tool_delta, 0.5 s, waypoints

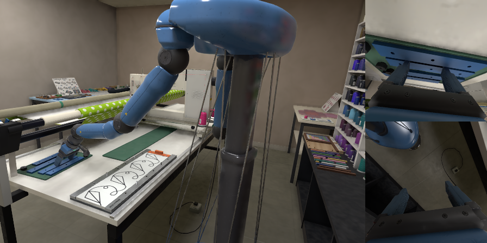R 324 493 1467, 0 100 0, -66 0 75, 94. L -624 545 1129, -51 84 18, -32 0 -95, 80. Base. Camera 1422, 1 25 97, 100 -5 0

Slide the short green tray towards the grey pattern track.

R500500501499500500500 L524502487499499500500 B500500500
